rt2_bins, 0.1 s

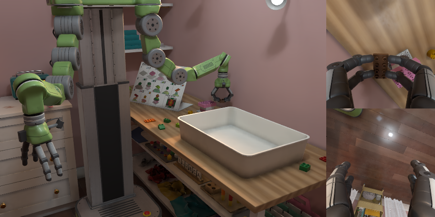R 587 -436 158, 0 0 -100, 94 35 0, 126, tips 18 -74 147, 18 74 147, -18 74 147, -18 -74 147. L 125 655 91, 0 1 -100, -57 -82 0, 25, tips 18 21 131, 18 -21 131, -18 -21 131, -18 18 130. Base. Camera 1541 -514 627, -84 45 -30, 48 88 -1

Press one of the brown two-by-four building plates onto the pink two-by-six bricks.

0 128 128 128 128 128 128 0 128 128 128 128 128 128 128 128 128 128 128 128 116 127 130 129 128 153 234 128 128 128 128 128 128 128 128 128 128 128 128 128 128 128
